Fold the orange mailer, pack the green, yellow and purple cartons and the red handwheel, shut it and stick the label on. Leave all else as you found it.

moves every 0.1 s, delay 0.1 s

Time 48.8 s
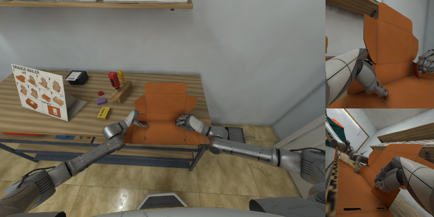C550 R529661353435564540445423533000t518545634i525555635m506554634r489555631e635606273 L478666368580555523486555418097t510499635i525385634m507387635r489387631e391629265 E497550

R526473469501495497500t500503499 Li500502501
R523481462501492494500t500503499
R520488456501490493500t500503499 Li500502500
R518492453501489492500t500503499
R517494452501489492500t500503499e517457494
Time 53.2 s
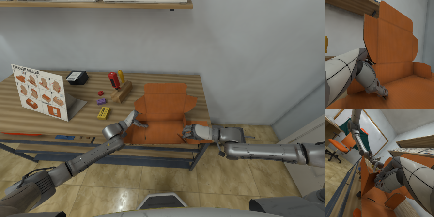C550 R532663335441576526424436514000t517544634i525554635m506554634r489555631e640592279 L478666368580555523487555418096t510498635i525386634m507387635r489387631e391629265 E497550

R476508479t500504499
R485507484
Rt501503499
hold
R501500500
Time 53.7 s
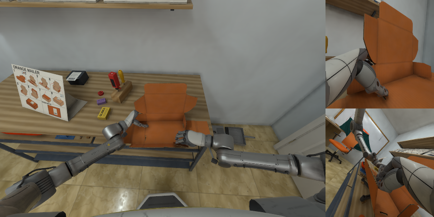C550 R524666328441576527424436514000t518544634i525555635m506554634r489555631e637602273 L479666368580555523487555418096t511498635i525385634m507387635r489387631e392629266 E497550

R508495509
R517487520
R525476521
R529468514t500502499i499498499
R528467505498502498500t499495500i500505501m501507502r500507501
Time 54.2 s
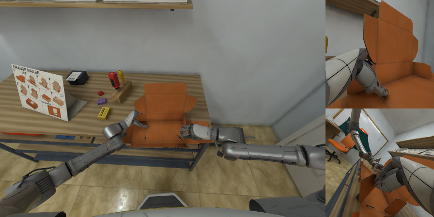C550 R533657335441576527424436514000t518544634i525555635m506554634r489555631e642589278 L479666368580555523486555418096t511498635i525385634m507387635r489387631e391629265 E497550

R525471498496505497500t496479502i501523503m501520503r500520502
R521480496495509495500t495471501i500536500m500537501r500531501
R516490498493512493500t495469499i500527499m500528499r500531499
R514495499491513491500i499518497r500520498
R514496499491514490500i499508499m500508499r500510498
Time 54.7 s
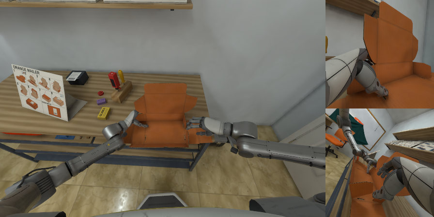C550 R544648335452584526422446531060t512513634i525589636m507589636r489590632e649583267 L478666368580555523486555418096t511498635i525385634m507387635r489387631e391629266 E497550

R515497499492514490500
R516498500492515491500i500501500r500501500
R515499500491515491500 Li500496498
R514500499491515490500
R513501498492515492500
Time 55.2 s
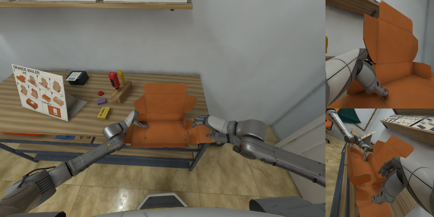C550 R554648334476595520427469561072t511507633i525594635m507595635r489595631e647597249 L478666368580555523486555418096t511498635i525385634m507387635r489387631e391629266 E497550

R512503498493514494500 Li501496498
R508502498495509496500
R503501499
hold
hold
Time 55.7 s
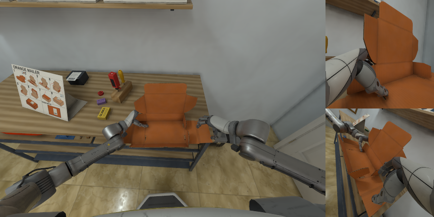C550 R558649334484598515434478572072t511507633i525594635m507595635r489595631e645600246 L478666368580555523486555418096t511498635i525386634m507387635r489387631e391629266 E497550

hold
hold
R499500500
R498500500
R498500500
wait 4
R500500499500501501500
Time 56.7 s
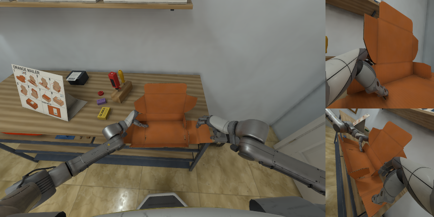C550 R558649334484598515434478572072t511507633i525594635m507595635r489595631e645601247 L478666368580555523487555418096t511498635i525386634m507387635r489387631e391629266 E497550

R506502498498506506500
R511505496497511511500
R513508493496513513500
R513509492496513513500
R512511492496513513500
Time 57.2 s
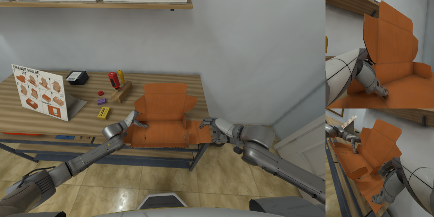C550 R562651332471595514450473582072t511507633i525594635m507595635r489595631e643603237 L478666369580555523486555418096t511498635i525386634m507387635r489387631e391629266 E497550

R512512492496513512500
R511512492497513512500
R511512491497513513500
R511512491496513513500
R511512491496513513500
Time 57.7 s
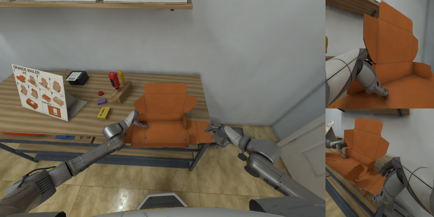C550 R567657328452586517478470593072t511507633i525594635m507595635r489595631e637610220 L478666369580555523486555418096t511498635i525386634m507387635r489387631e391629266 E497550

R511513491496514513500
R511513490496514513500
R510512491496513512500
R510512491496513512500
R510513491496513513500 Li500496498
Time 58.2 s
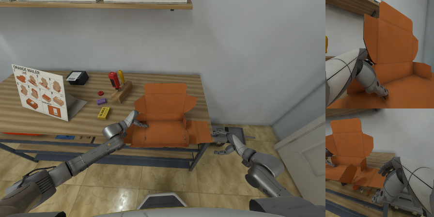C550 R573664323437573525512477597072t511507633i525594635m507595635r489595631e625616203 L478666369580555523487555418096t511498635i525386634m507387635r489387631e391629266 E497550

R510513490497513513500
R511513490496513513500
R510512490496513513500
R509512491496513513500
R507514492496513512500
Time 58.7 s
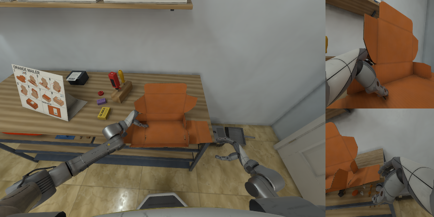C550 R579670319427558537539490592072t511507633i525594635m507595635r489595631e615620193 L478666369580555523486555418096t511498635i525386634m507387635r489387631e392629266 E497550

R505518494497512511500 Li501495497
R500524496497510509500
R491534503498506505500
R480539509
R471525513500500500500
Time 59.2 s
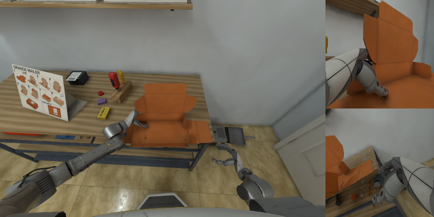C550 R577682319426550546552500585072t511507633i525594635m507595635r489595631e605626192 L479666369580555524487555418096t511498635i525385634m507387635r489387631e392629266 E497550

R468506513 Li500496498
R479497508
R492497503
hold
Li501496498
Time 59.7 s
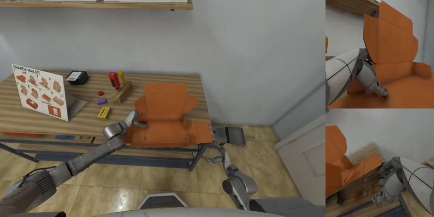C550 R567686323426550545552500585072t511507633i525594635m507595635r489595631e593634196 L479666369580555523487555418096t511498635i525385634m507387635r489387631e392629266 E497550

hold
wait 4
R501500499
hold
hold
R500500500
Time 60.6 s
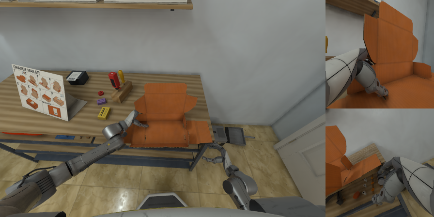C550 R568686323426550545552500585072t511507633i525594635m507595635r489595631e593634195 L479666369580555523487555418096t511498635i525385634m507387635r489387631e392629266 E497550

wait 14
Li500496498
hold
hold
R502484502500499498500i500501500m500501500r500501500
R502468504501498495500 Li501496498
R495462503502500490500t500498500i500503500m500503500r500503500
R487462502503503486500t500500501i500501500m500502500r500501500
R480465501504504484500t499497500i500504500m500505500r500503500
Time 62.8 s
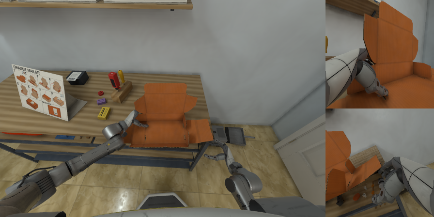C550 R567676324430555545551495586073t511506633i525596635m506595635r489597631e588634193 L478666369580555523486555418096t511498635i525386634m507387635r489387631e391629266 E497550

R476469501504505483500t500499500i501502500m500501500r500501500
R473474501504505482500t499496500i501505500m500504500r500504500e434504498
R472478501504505483500t499495500i501506500m500505500r500505500e448500499
R481487501503503490500e485499498
Ri500503500e521499498
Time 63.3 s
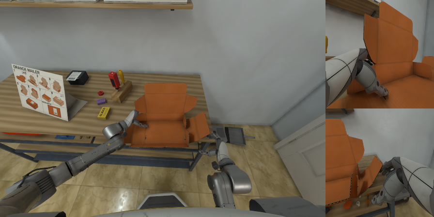C550 R557661324454570554554473580085t511501634i525603635m506601635r489601632e556637191 L479666369581555523487555418096t511498635i525386634m507387635r489387631e392629266 E497550

Re540499499
R500500500500499500500i500499500e543499501
Re543498503
Ri501498501e543496505
Ri501498501e545495508
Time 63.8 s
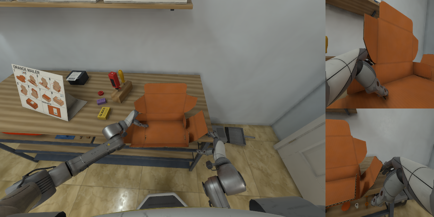C550 R555660325457571555554471579089t510499634i525605635m506603635r489603632e572637190 L479666369580555523487555418095t511498635i525386634m507387635r489387631e392629266 E497550

R493498501501501497500t500498500i501500501m500502500r500503500e526499508
R481493501503502490500e493505506
R469491501503504484500t499496500i500503500m500504500r500503500e471509505
R462492502503504483500r500503500e471510510
R467495503504504486500t500499500i500500499m500501500r500501500e482509513
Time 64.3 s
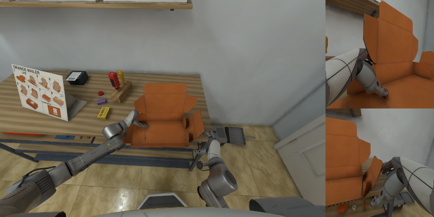C550 R546657325472575560551459576095t510496634i525608636m507606635r489607632e574639195 L479666369581554523487555418095t511498635i525386634m507387635r489387631e392629266 E497550

R480497504504503492500t500501500i500498500r500499500e493506511
R491499504504501496500t501503500i500498500m500497500r500497500e501504508
R495500503503500498500t500501500m500499500r500497500e506502506
R497500502503500499500t500511501i500493501m500497500r500495500e509502506
R498500503504500500500t501526501i500484502m500493500e510502507
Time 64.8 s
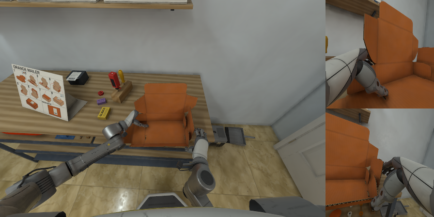C550 R539656327484574565549449570093t510497634i524607635m507605635r489605632e573641199 L479666369580555523487555418095t511498635i525386634m507387635r489387631e392629266 E497550

R498500503504501500500t502539498i499477501m500488500r500496500e510502508
R498499503504501500500t500530498m500491500e510502509
R498499503504501499500t500524493i500477496m500484498r500496500e508501508 L501506498503500500500i500495497
R499499503504501499500t498513495i500480496m500480498r500494500 L501505497505500500500
R498500503504501500500t498502499i500495499m500494500r500498500 L501505497506500501500
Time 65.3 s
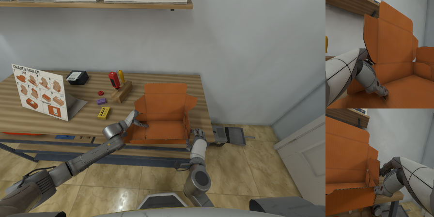C550 R538656329486569571550443566036t516534633i523581636m506591635r489599631e577641202 L479666369581554524487556418096t511498635i525386634m507387635r489387631e392629266 E497550

R498500503504500500500t498491503i500513502m500512501r500503500
R497499505502497498500i500515503r500505500 Li501496498
R496500508500490495500t498492502i500510501m500510500r500504500
R494499509499485493500t499496501i500504500m500504500r500503500
R494499509499484493500t499497501i500502500m500503501 Lt499508499
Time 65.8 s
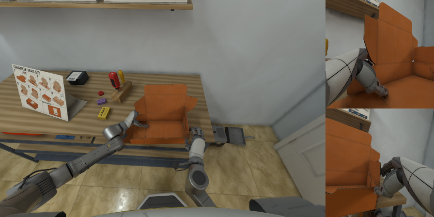C550 R536656331484566573544438565044t515530634i523587637m507594635r489601632e581642206 L479666368581553526487559420095t511497635i525385634m507387635r489387631e393630265 E497550

R494499508498484493500t499494501i501506500m500506501r500505500
R494499508495485493500t497484500i502508499m500508500r500508500
R494500507493486493500t497478499i503507499m500507500r500508500 Lt499509498
R494501507492486493500t497481498i503503499m500503499r500504500 Lt499508498i502496498
R495501505491486492500t499494499i503499499r500500499
